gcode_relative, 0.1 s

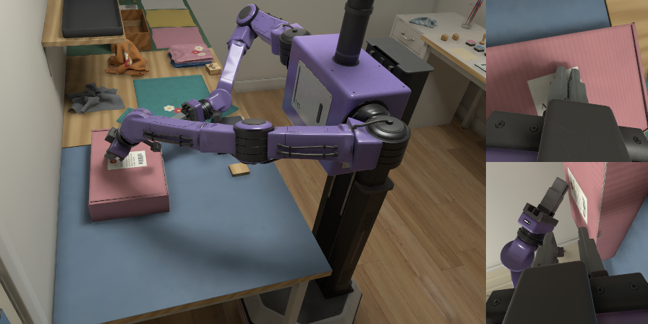R 476 -228 126, 90 39 -18, -20 0 -98, 30. L 661 -187 96, 41 -48 -78, -47 -84 27, 6. Base. Camera 631 826 896, -28 -71 -64, -95 31 7

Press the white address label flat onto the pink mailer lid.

T1 G91 G1 X-5.0 Y-7.8 Z6.0 A0.4 B-0.3 C0.7 S35.4
T2 G91 G1 X-3.1 Y0.3 Z2.4 A1.3 B-0.9 C0.9 S15.4
